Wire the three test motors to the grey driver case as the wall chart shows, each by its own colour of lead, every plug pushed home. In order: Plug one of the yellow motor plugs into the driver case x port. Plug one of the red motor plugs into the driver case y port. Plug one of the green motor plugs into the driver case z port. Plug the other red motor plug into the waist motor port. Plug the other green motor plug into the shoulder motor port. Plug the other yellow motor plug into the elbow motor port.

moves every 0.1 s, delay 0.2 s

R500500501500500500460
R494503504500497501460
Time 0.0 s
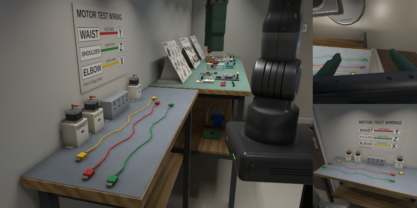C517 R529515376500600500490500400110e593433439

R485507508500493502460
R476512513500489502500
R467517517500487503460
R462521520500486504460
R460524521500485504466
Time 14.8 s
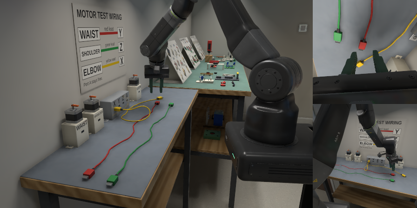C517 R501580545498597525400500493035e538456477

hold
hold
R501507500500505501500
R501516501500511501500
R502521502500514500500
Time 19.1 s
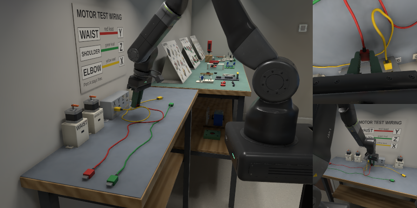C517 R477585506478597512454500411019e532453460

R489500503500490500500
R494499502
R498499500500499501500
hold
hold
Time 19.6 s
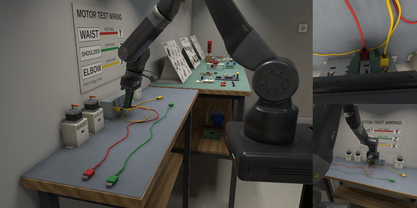C517 R470586508476597507472500404019e527457463

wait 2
R498499501
R495498501
R494499501
R494499501
R494499501
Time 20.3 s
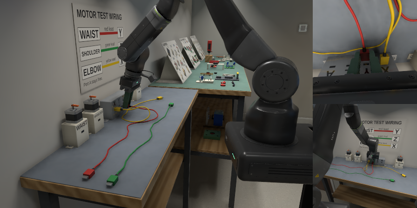C517 R469586508476597507472500404019e527458464

R494499501
R494499501
R493499502
R491499503
R490499503
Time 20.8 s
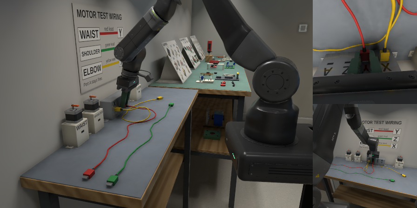C517 R466586509477597506472500404019e525459464

hold
hold
R498499500
R502499499
hold
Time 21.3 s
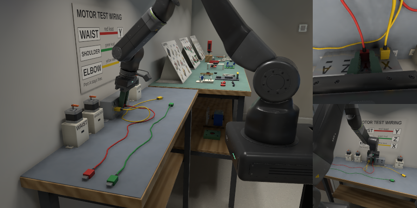C517 R465586509477597506472500404019e524460464

R502499499
hold
hold
hold
R502499499500500500516
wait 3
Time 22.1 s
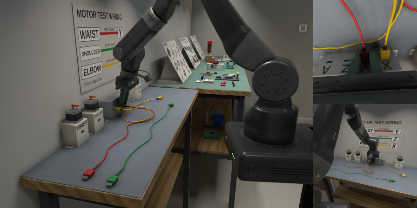C517 R465586509476597507472500404019e525459464

hold
hold
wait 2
R505494499500502500500
R510488500500504500500
R516485502500510500500
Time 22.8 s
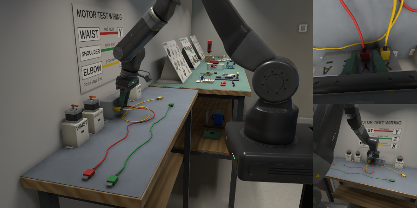C517 R465586509476597507472500404035e525459464

R521485505500516500500
R524487508500518500500
R526489510500518500500
R527491512500518500500
R528493513501518500500
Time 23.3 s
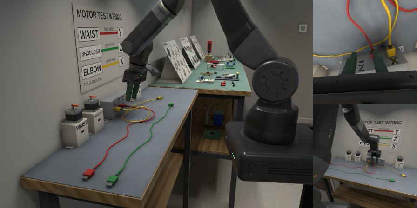C517 R475578512478597512449500414035e532453462

R528494513501518500500
R528495514500518500500
R527496514500518500500
R527498514500518500500
R527499515500518500500
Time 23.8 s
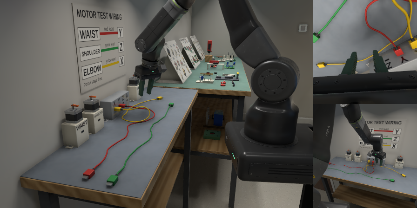C517 R490575520483597519423499436035e540449463

R528499515500518499500
R527500515501518499500
R526501515501518500500
R527503515501518500500
R526504514500518500500
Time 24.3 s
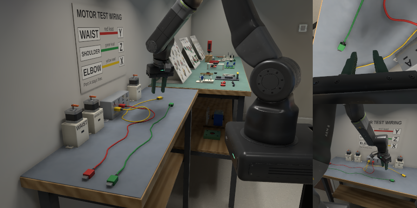C517 R505575529491597524406500466035e544448466

R523506513500518500500
R520507512501518500500
R514508507501516500500
R508507503500513500500
R503504501500507499500
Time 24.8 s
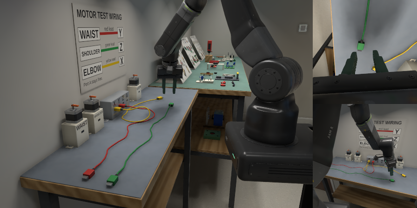C517 R517579537500597526400500500035e546450472

hold
hold
R501499498
R501501499500501501500
R501508500500504501500
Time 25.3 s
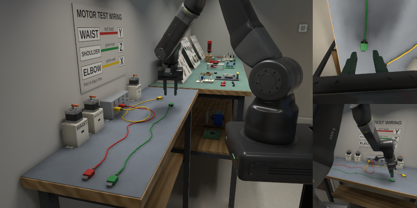C517 R518580537503597525400500509035e545451474

R502515502500507500500
R503520504500509500500
R503522505500509500500
R502520504501508500500
R501515503501506500500
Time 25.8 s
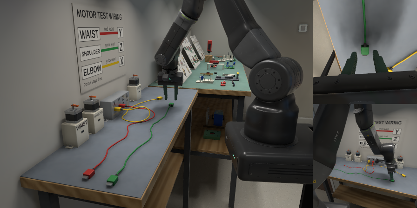C517 R519588539505597525402500520035e542455478

R502510501500503500500
R501505501
R501502500
hold
hold
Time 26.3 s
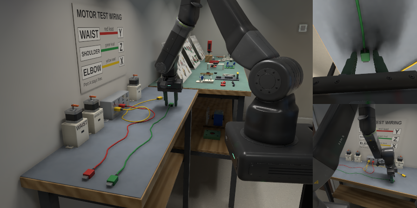C517 R519595540507597525404500527035e538460483

hold
R500499499500500500465
hold
hold
R501499499
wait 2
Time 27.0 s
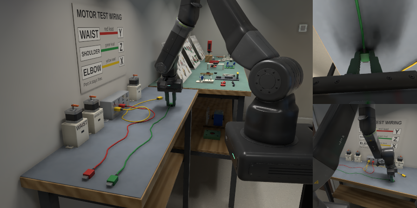C517 R519595540507597524404500527019e537460483

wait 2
R498494500500495500500
R494488500500489500500
R490482498500484500500
R487479496500481500500
R485479493500481500500
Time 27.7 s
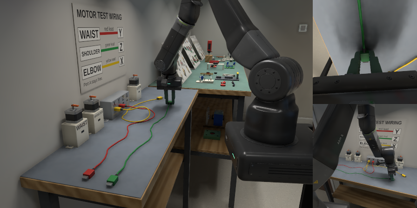C517 R517591541504597525401500516019e538459482

R483480491500481500500
R481482488500481500500
R480484486500481501500
R479486483500481501500
R479488482500481500500
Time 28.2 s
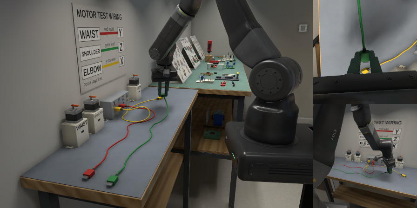C517 R508581536495597525402500479019e542453474

R479492481500481500500
R479495481499481500500
R479498481499481500500
R478501481500481500500
R478504482500481500500
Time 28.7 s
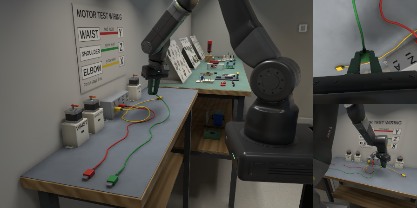C517 R496577527486597521416500446019e541450467

R478506484500481500500
R478510487500481501500
R478512490500481501500
R479513494499481500500
R481512498499481500500
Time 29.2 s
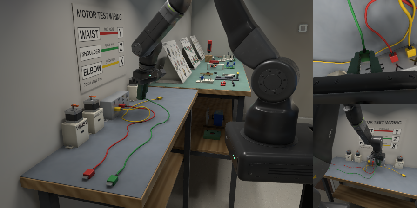C517 R483581518480597515441500419019e536452465

R485508500500482500500
R489504501500484500500
R493502501500489500500
R496501501
R499499500500499501500
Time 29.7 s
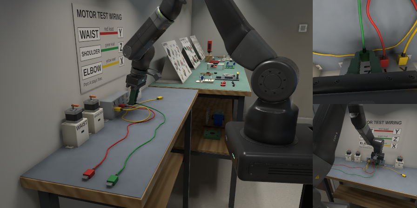C517 R474586518476597507470500404019e529458469

hold
hold
hold
R498499500
R494498501
R493498501
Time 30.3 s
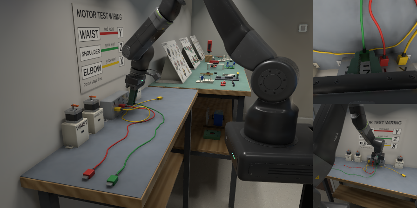C517 R473586518476597506473499404019e529459470

R495499500
R495499500
R494499501
R494499501
R493499502
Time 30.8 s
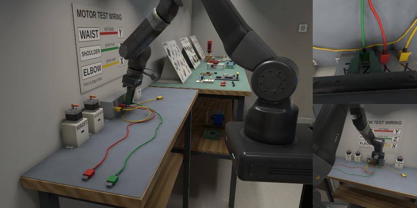C517 R470586519476597506472499404019e527460470

R491499502501500501500
R490499502
R491499502
hold
hold
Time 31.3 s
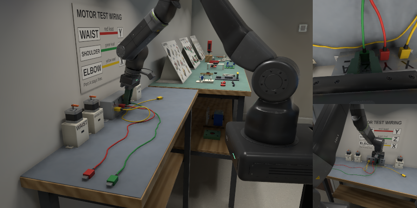C517 R468586520477597506472499404019e526461470

R498499500
R502499499
hold
hold
hold
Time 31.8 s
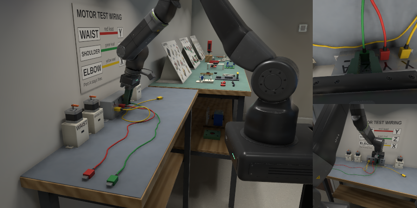C517 R468586520476597507473500404019e526461470

hold
R502499499
R503498498
hold
hold
R503498498500500499516
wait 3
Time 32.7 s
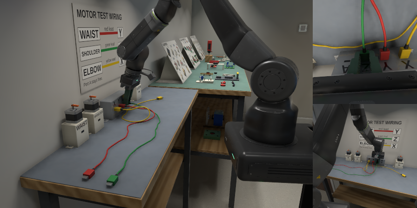C517 R468586520476597507472500404019e526461470

hold
hold
hold
hold
R500499499
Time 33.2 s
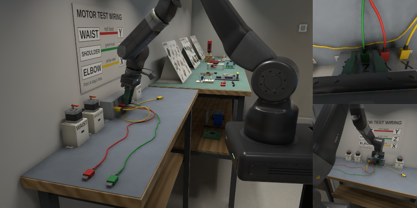C517 R469586520476597507473500404035e527461470

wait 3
R507491496500498500500
R514481491500496501500
R520473482500492501500
R521470473500489500500
R519471464500487500500
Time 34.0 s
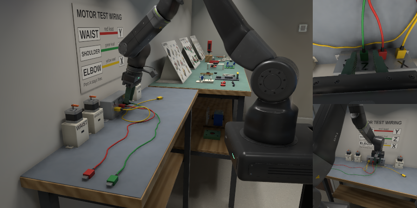C517 R471582518475597506476500403035e530457468

R516474457500486500500
R513478453500486500500
R509481450500486499500
R506484448500486499500
R504487447499486500500
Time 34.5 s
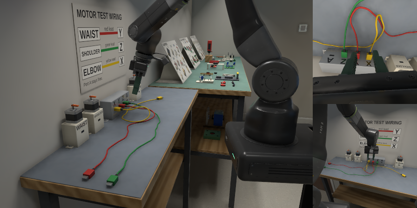C517 R480567498474597500499500400035e545445455

R502490447499486500500
R500492447500486500500
R498494447500486500500
R497496447499486500500
R496498446499487500500
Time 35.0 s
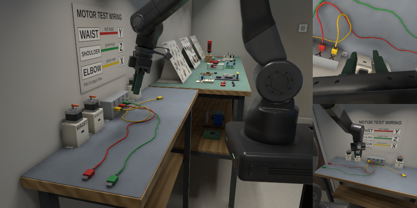C517 R482561470476597494526501403035e554439441

R494500446499487500500
R492501447499486500500
R491503447499486500500
R489505448499486501500
R488507448499486501500
